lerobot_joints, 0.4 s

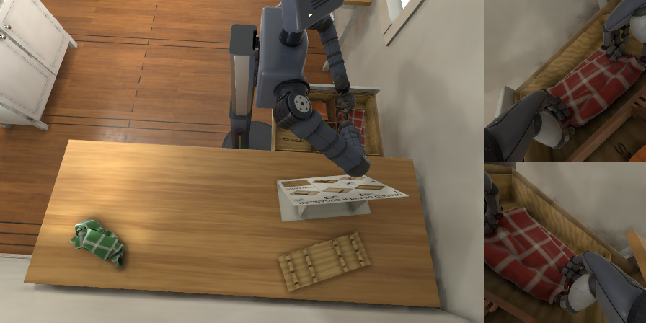R joints 66 28 -115 93 19 -54 103, 507 -89 28, -3 5 -100, 100 3 -3, 41, tips 15 19 125, 21 74 125, 4 74 126, -12 75 122, -28 76 110. L joints 50 36 -94 96 17 -52 76, 494 106 31, -4 -4 -100, -98 20 3, 23, tips 15 -28 124, 21 -66 125, 4 -65 125, -13 -66 121, -28 -68 109. Torso joints 748. Base. Camera -89 -629 1202, 0 30 -95, 100 5 1
{"right_j1.pos": 65.6, "right_j2.pos": 27.9, "right_j3.pos": -115.2, "right_j4.pos": 92.8, "right_j5.pos": 18.9, "right_j6.pos": -53.8, "right_j7.pos": 103.2, "right_grip.pos": 42, "right_thumb_x.pos": 14.8, "right_thumb_y.pos": 18.6, "right_thumb_z.pos": 124.7, "right_index_x.pos": 20.9, "right_index_y.pos": 74.5, "right_index_z.pos": 125.3, "right_middle_x.pos": 4.1, "right_middle_y.pos": 74.0, "right_middle_z.pos": 125.5, "right_ring_x.pos": -12.2, "right_ring_y.pos": 74.9, "right_ring_z.pos": 122.0, "right_little_x.pos": -27.8, "right_little_y.pos": 76.3, "right_little_z.pos": 109.6, "left_j1.pos": 50.1, "left_j2.pos": 36.5, "left_j3.pos": -93.5, "left_j4.pos": 96.2, "left_j5.pos": 16.9, "left_j6.pos": -51.5, "left_j7.pos": 76.5, "left_grip.pos": 24, "left_thumb_x.pos": 15.2, "left_thumb_y.pos": -27.8, "left_thumb_z.pos": 124.2, "left_index_x.pos": 20.9, "left_index_y.pos": -65.5, "left_index_z.pos": 125.4, "left_middle_x.pos": 4.1, "left_middle_y.pos": -65.2, "left_middle_z.pos": 125.3, "left_ring_x.pos": -12.7, "left_ring_y.pos": -65.7, "left_ring_z.pos": 121.3, "left_little_x.pos": -27.5, "left_little_y.pos": -68.1, "left_little_z.pos": 109.2, "t1.pos": 748.1, "forward.pos": 0.0, "left.pos": 0.0, "turn_left.pos": 0.0}

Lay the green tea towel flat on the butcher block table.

{"right_j1.pos": 68.6, "right_j2.pos": 28.7, "right_j3.pos": -116.1, "right_j4.pos": 95.8, "right_j5.pos": 20.9, "right_j6.pos": -55.1, "right_j7.pos": 103.3, "right_grip.pos": 43, "right_thumb_x.pos": 14.8, "right_thumb_y.pos": 18.7, "right_thumb_z.pos": 124.6, "right_index_x.pos": 20.8, "right_index_y.pos": 74.7, "right_index_z.pos": 125.2, "right_middle_x.pos": 4.1, "right_middle_y.pos": 74.1, "right_middle_z.pos": 125.5, "right_ring_x.pos": -12.2, "right_ring_y.pos": 75.1, "right_ring_z.pos": 122.0, "right_little_x.pos": -27.8, "right_little_y.pos": 76.5, "right_little_z.pos": 109.5, "left_j1.pos": 51.5, "left_j2.pos": 37.6, "left_j3.pos": -93.1, "left_j4.pos": 98.8, "left_j5.pos": 18.6, "left_j6.pos": -53.3, "left_j7.pos": 75.7, "left_grip.pos": 24, "left_thumb_x.pos": 15.1, "left_thumb_y.pos": -28.2, "left_thumb_z.pos": 124.3, "left_index_x.pos": 21.1, "left_index_y.pos": -65.4, "left_index_z.pos": 125.5, "left_middle_x.pos": 4.0, "left_middle_y.pos": -65.5, "left_middle_z.pos": 125.7, "left_ring_x.pos": -12.6, "left_ring_y.pos": -65.8, "left_ring_z.pos": 121.3, "left_little_x.pos": -27.6, "left_little_y.pos": -68.1, "left_little_z.pos": 109.2, "t1.pos": 747.7, "forward.pos": 0.1, "left.pos": 0.0, "turn_left.pos": 0.0}
